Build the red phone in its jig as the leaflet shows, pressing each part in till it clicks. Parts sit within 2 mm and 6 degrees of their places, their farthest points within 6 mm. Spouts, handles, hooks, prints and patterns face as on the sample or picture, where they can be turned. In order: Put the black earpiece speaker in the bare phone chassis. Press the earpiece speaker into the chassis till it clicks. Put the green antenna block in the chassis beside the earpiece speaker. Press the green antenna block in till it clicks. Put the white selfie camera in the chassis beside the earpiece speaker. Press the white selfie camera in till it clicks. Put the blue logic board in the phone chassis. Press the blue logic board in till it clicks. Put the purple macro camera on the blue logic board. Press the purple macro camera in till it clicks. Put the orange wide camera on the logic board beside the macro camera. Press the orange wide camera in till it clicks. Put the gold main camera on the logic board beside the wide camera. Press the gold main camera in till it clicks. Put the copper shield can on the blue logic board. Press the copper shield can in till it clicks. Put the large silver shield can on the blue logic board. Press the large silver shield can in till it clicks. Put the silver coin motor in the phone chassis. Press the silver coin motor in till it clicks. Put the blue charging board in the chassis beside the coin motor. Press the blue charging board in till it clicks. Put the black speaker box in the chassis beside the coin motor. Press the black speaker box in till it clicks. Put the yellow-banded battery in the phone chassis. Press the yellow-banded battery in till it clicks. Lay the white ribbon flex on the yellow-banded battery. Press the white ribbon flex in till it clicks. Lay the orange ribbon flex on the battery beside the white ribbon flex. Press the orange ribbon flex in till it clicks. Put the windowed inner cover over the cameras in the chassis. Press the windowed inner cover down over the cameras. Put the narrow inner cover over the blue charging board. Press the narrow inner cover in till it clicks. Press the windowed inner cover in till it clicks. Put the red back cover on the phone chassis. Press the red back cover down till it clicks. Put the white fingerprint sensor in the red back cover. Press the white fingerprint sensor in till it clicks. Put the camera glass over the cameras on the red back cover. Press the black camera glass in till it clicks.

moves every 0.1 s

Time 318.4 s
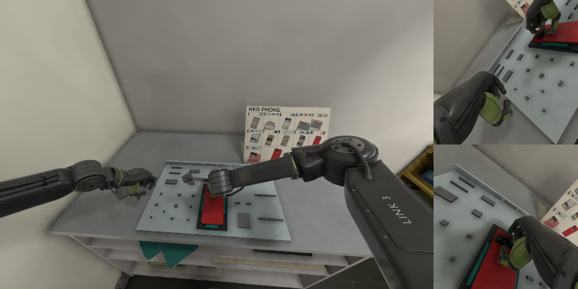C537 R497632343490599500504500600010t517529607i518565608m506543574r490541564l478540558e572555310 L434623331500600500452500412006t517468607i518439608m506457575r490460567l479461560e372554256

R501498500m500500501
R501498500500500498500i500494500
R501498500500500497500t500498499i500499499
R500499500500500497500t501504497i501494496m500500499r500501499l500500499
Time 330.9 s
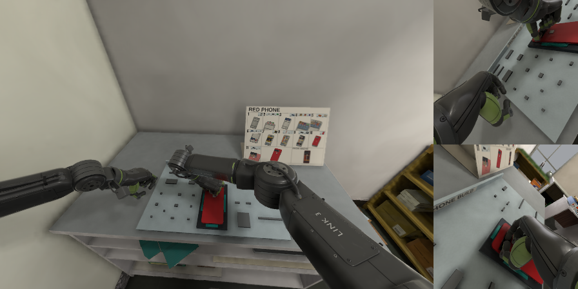C537 R496634343500600500600500508000t517537602i519557603m507544568r490541561l479540555e536572306 L434623332500600500452500412006t517468607i518439608m506457575r490460567l479461560e372554257

R501495499t500493505i498506506m500500502r500500502l500500502
R502495498t500492503i499508504m500499503r500499503l501499502
R502493498t500491502i499509502m500500505r500499504l501499503
R502490498500500500500t500493501i499508501m500500505
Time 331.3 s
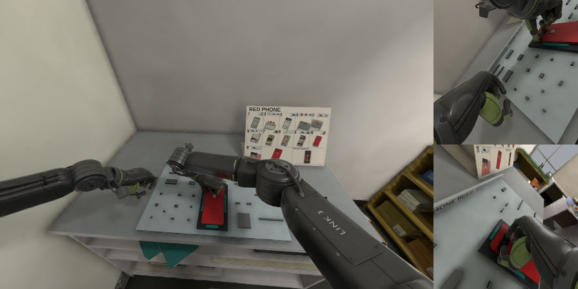C537 R497631343500600499600500508014t517527607i518567608m507543572r490540565l479539558e537571306 L434623331500600500452500412006t517468607i518439608m506457575r490460567l479461560e372554256

Ri499504500r500500502l500500502
R500497499
hold
hold
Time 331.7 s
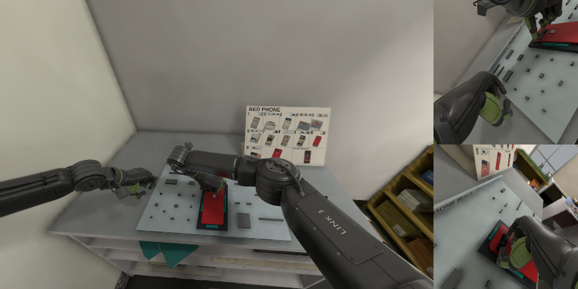C537 R496630343500600499600500508017t517525607i517569608m507543574r490540566l479539559e537570306 L434623331500600500452500412006t517468607i518439608m506457575r490460567l479461560e373554256

R502497499500495500500 Lt500506500i499494500
R503496498500489500500 Lt498516502i497482501
R506494498500485500500 Lt498520510i497475514
R509492497500483500500 Lt498521516i498480516
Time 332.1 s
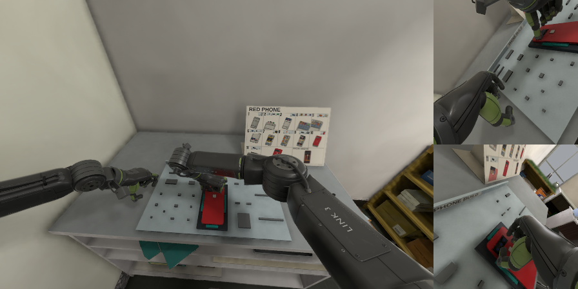C537 R498628342500600499597500525017t517525607i517569608m507543574r490540566l479539559e541568308 L434623331500600500452500412033t516484613i515417617m506457575r490460567l479461560e373554256

R513492495500482500500 Lt499513513
R517492494500482500500 Li500497504
R519493493500482501500 Lt500503502
R521493493501482501500t499497500i500503500e530482503
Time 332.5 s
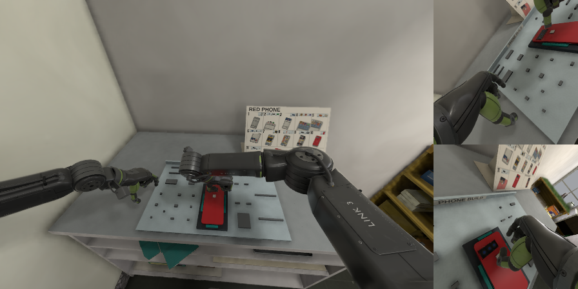C537 R505626340500600499586501551017t517524607i517569608m507543574r490540566l479539559e554564310 L434623331500600500452500412047t515495623i515411624m506457575r490460567l479461560e372554256

R522494492500482500500e530475501
R522494492500482500500t499495500i499505500e528476499
R522495493500482500500t499496500e529481497
R522497493500482500500t499496500i499505500
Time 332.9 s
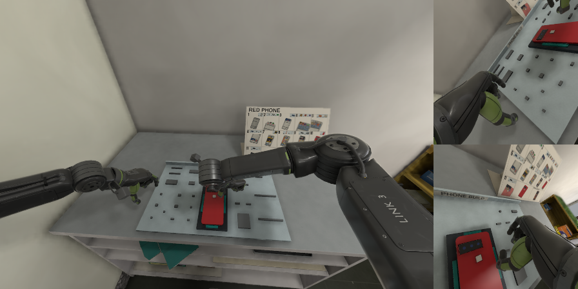C537 R514624338500600500569500572025t516519607i516575608m507543574r490540566l479539559e567554310 L434624331500600500452500412047t515496624i515411624m506457575r490460567l479461560e372554256

R522496493500482500500t500496500i500504499
R522495492500482500500t499495502i499505502
R522497492500482500500t499495504i499504504
R522497493500482500500i499504506
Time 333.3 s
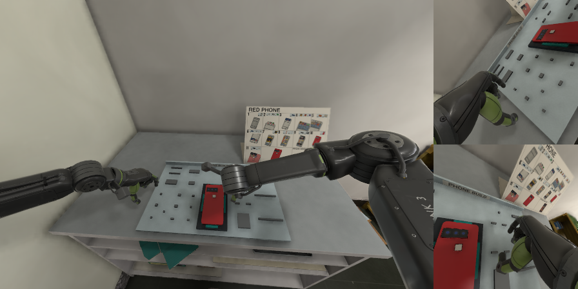C537 R523623335500600500547500588033t515514610i515581611m507543574r490540566l479539559e582550307 L434624331500600500452500412047t515496624i515411624m506457575r490460567l479461560e372554256

R522497493500482500500t500495507i500504507
R522497493500482500500i500504507
R522497492500482500500t500494508i500505507
R522497492500482500500t500497505i500503505
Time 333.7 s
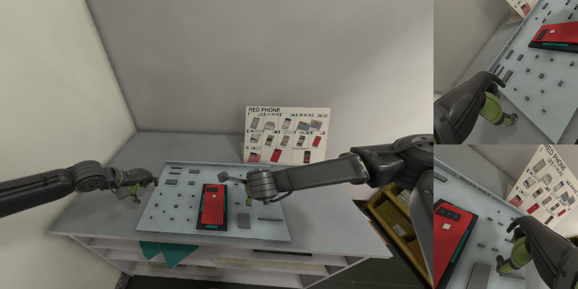C537 R533622332500600500521500598043t515508618i515587620m507543574r490540566l479539559e597547300 L433624331500600500452500412047t515496624i515411624m506457575r490460567l479461560e372554256

R522497492500482500500t500496506i500503505
R522497493500482500500t500498504
R522498493500482500500t500499503i500501502
R522498493500482500500t500499502
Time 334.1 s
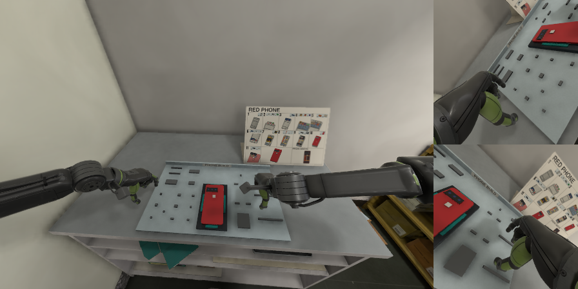C537 R542621330500600499493501600046t515505623i515589624m507543574r490540566l479539559e612546289 L433624331500600500452500412047t515496624i515411624m506457575r490460567l479461560e372554256

R520498493500482500500
R517498494500482500500t500499500
R514498495500483500500
R511499496500485500500
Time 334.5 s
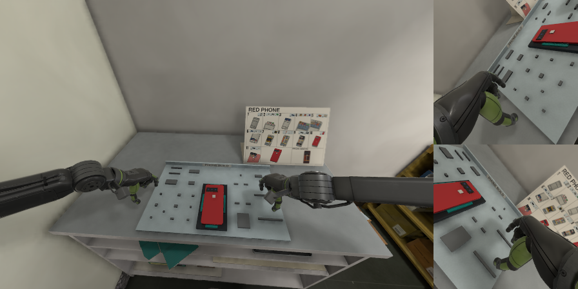C537 R549621328500600500468500595047t515504623i515589624m507543574r490540566l479539559e622546277 L433624331500600500452500412047t515496624i515411624m506457575r490460567l479461560e372554256

R506499498500489500500
R503499499500493500500
hold
hold
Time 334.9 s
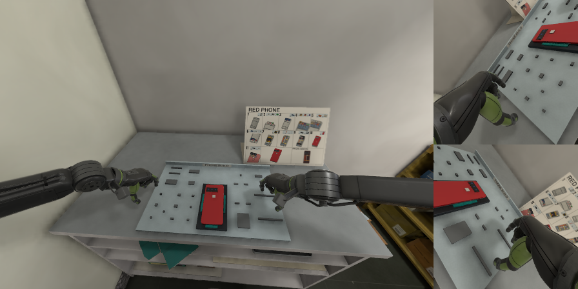C537 R550621328500600500459500591047t515504623i515589624m507543574r490540566l479539559e624545274 L433624331500600500452500412047t515496624i515411624m506457575r490460567l479461560e372554256

hold
hold
hold
hold
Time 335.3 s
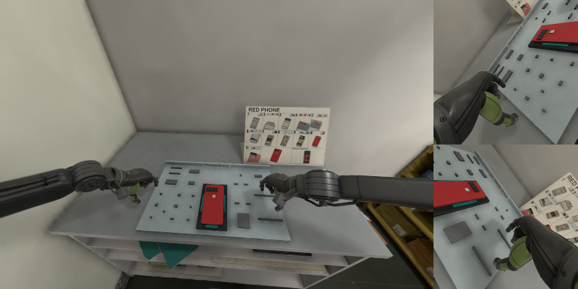C537 R550621328500600500460500591047t515504623i515589624m507543574r490540566l479539559e624545274 L433624331500600500452500412047t515496624i515411624m506457575r490460567l479461560e372554256

hold
hold
hold
hold
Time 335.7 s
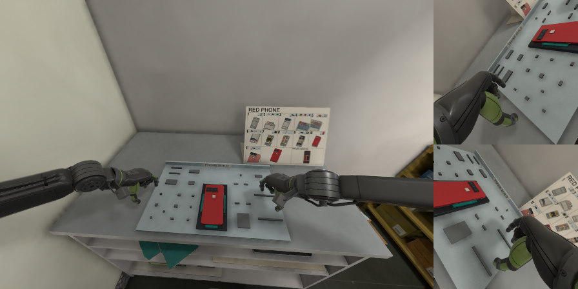C537 R550621328500600500460500591047t515504623i515589624m507543574r490540566l479539559e624545274 L433624331500600500452500412047t515496624i515411624m506457575r490460567l479461560e372554256

done
